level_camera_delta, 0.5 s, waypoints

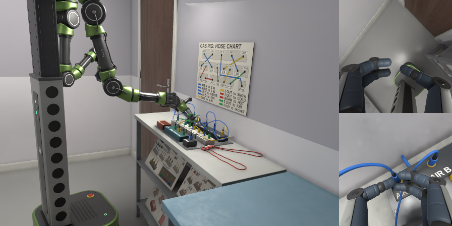R 169 432 1639, 71 67 20, 6 23 -97, 0, tips 0 -8 129, 12 13 132, -12 3 129. L -502 276 2015, -11 94 33, 89 24 -38, 16, tips 0 17 130, 12 -16 131, -12 -16 130. Base. Camera 1334, 1 24 97, 100 -3 0

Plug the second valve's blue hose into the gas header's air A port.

R498504498497500505500t500508495i500491495m500497498 L500500500499500499501t500500500i500501500m500501500 B499500500
